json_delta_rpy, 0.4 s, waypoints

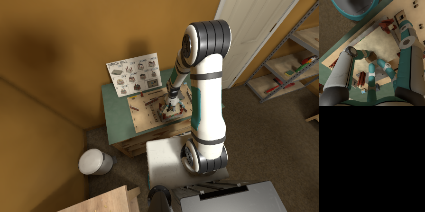R 462 15 109, -1 -2 -100, 99 17 -1, 28, tips 0 -23 146, 94 -30 143, 14 17 146, -13 17 146, -94 -31 143. Base. Camera 9 176 920, 50 -8 -86, -16 -99 0

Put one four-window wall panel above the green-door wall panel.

{"arm": {"position": {"x": 19.4, "y": 21.0, "z": 45.0}, "rotation": {"roll": -0.1, "pitch": -0.1, "yaw": 1.6}, "grip": 0.19, "thumb": {"thumb_x": 0.0, "thumb_y": -0.2, "thumb_z": 0.2}, "index": {"index_x": 17.6, "index_y": -5.9, "index_z": -12.4}, "middle": {"middle_x": 0.4, "middle_y": 0.8, "middle_z": 0.0}, "ring": {"ring_x": -1.1, "ring_y": 1.5, "ring_z": 0.5}, "little": {"little_x": -15.9, "little_y": -5.0, "little_z": -10.8}}, "base": {"forward": 0.0, "left": 0.1, "turn_left": 0.0}}
